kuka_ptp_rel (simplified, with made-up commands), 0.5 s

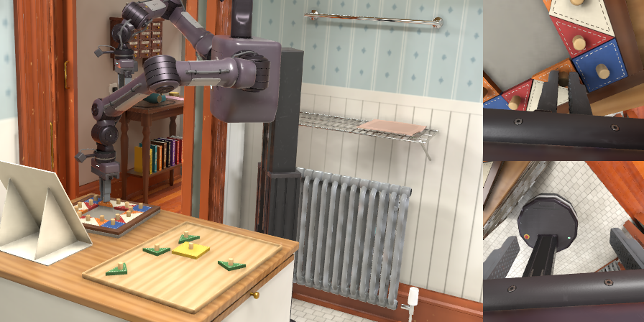R joints -40 142 60 114 -77 38 154, 423 -162 338, -4 4 -100, 10 -99 -4, 110. L joints 93 18 -121 82 -60 6 -4, 510 98 43, 0 0 -100, 37 -93 0, 11. Torso joints 785. Base. Camera 631 2052 682, -27 -93 -25, -96 27 5

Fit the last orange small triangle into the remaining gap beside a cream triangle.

R: PTP_REL {A1 -0.02, A2 0.03, A3 -0.02, A4 -0.07, A5 0.00, A6 0.01, A7 -0.04}
L: PTP_REL {A1 -0.99, A2 -0.98, A3 -0.07, A4 -1.09, A5 0.35, A6 -0.27, A7 0.08}
L: GRIP(24.2)
